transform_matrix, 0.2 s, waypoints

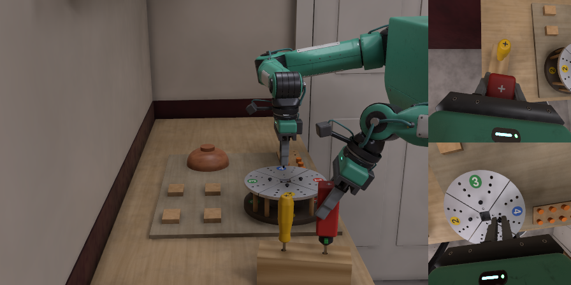R 480 23 134, 1 0 -100, -6 -100 0, 10. L 476 403 176, 48 -12 -87, -25 -97 0, 42. Base. Camera 743 1322 635, -5 -95 -32, -100 6 -2
right matrix: 0.998 -0.061 0.007 0.480 -0.061 -0.998 0.003 0.023 0.007 -0.003 -1.000 0.134; gripper: 0.010
left matrix: 0.839 -0.254 0.481 0.476 -0.222 -0.967 -0.124 0.403 0.496 -0.003 -0.868 0.176; gripper: 0.042
base: 0.000 0.000 0.000

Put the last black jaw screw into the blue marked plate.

right matrix: 0.998 -0.061 0.008 0.481 -0.061 -0.998 0.005 0.022 0.008 -0.006 -1.000 0.129; gripper: 0.000
left matrix: 0.840 -0.254 0.480 0.476 -0.222 -0.967 -0.124 0.403 0.495 -0.002 -0.869 0.176; gripper: 0.032
